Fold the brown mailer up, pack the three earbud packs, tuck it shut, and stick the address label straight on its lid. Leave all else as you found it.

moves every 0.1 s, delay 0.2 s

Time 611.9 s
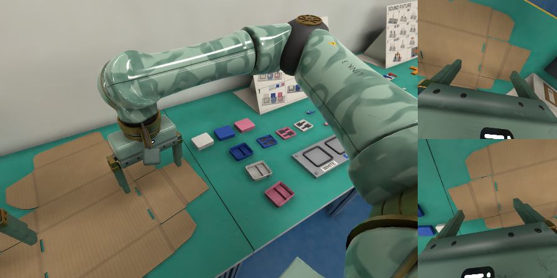C544 R462590310495600496421494439110e534531338 L409590269505600503421506439110e374532202

R487514515 L488515515
R473529530 L475531531
R466538537501500499500 L469540539
R467536536 L469538538
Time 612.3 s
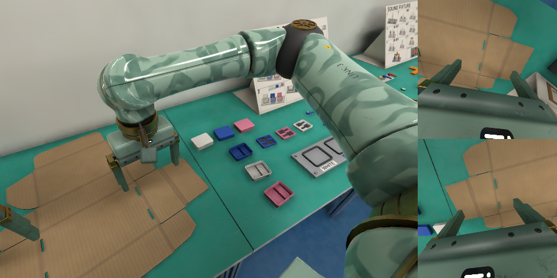C544 R456596316495600496421494439110e530536338 L404596275505600503421506439110e374537206

R468534535 L470537536
R469533534 L472536534
R480528522 L482529522
R491519507 L495519509
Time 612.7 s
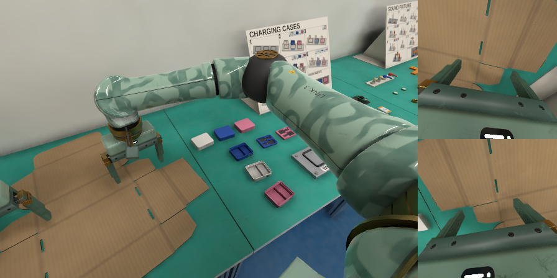C544 R442610330496600496421494439110e517547334 L392612290505600503421506439110e379547218

R494507496 L506507505
R490502492 L512503508
R492499495 L510501508
R497497498 L506499504
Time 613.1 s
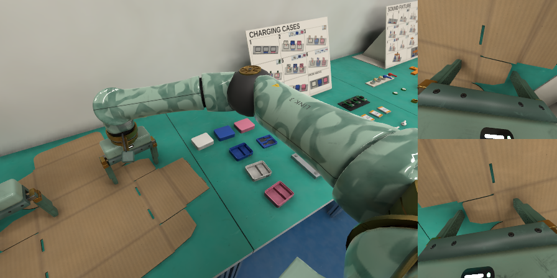C544 R438615331496600497421495439110e513550332 L392617294503600503421504439110e381550222

R498493498 L505495503
R498489497 L505490502
R497487496 L505487503
R496487495 L505487503
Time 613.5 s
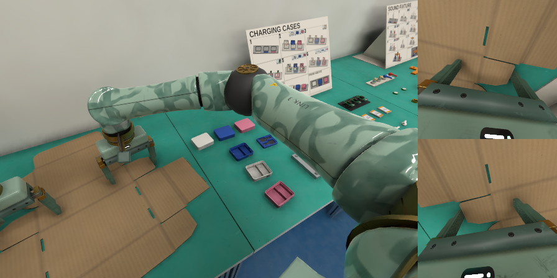C544 R438613331496600497421496439110e513548332 L392615294503600502421504438110e381549221

R495487495 L506487504
R495489495 L506488504
R501497499 L501496499
R508507504 L494507494
